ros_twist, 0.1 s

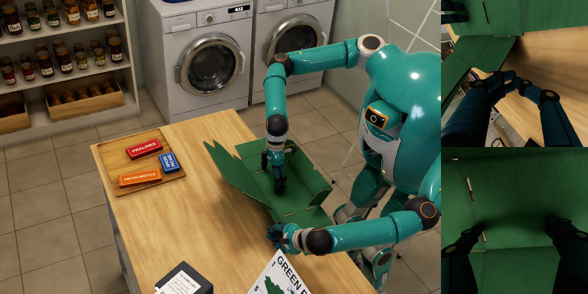R 492 -87 868, 0 1 -100, 6 100 1, 109, tips 0 -64 146, 12 63 147, -12 63 147. L 623 155 880, 13 -72 -68, 19 69 -69, 0, tips 0 4 144, 12 -6 146, -12 -4 146. Base. Camera 1157 926 2044, -32 -69 -65, -91 41 0

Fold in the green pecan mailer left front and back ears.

right_twist: {linear: {x: 0.000, y: 0.000, z: 0.000}, angular: {x: 0.00, y: 0.00, z: 0.00}}
right_gripper: {position: 0.098}
right_thumb: {thumb_x: 0.000, thumb_y: 0.043, thumb_z: 0.001}
right_index: {index_x: 0.000, index_y: -0.033, index_z: 0.005}
right_middle: {middle_x: 0.000, middle_y: -0.040, middle_z: 0.005}
left_twist: {linear: {x: -0.089, y: -0.043, z: 0.003}, angular: {x: 0.01, y: 0.06, z: -0.02}}
left_gripper: {position: 0.000}
left_thumb: {thumb_x: 0.000, thumb_y: 0.000, thumb_z: 0.000}
left_index: {index_x: 0.000, index_y: 0.000, index_z: 0.000}
left_middle: {middle_x: 0.000, middle_y: 0.000, middle_z: 0.000}
cmd_vel: {linear: {x: 0.000, y: 0.000}, angular: {z: 0.00}}
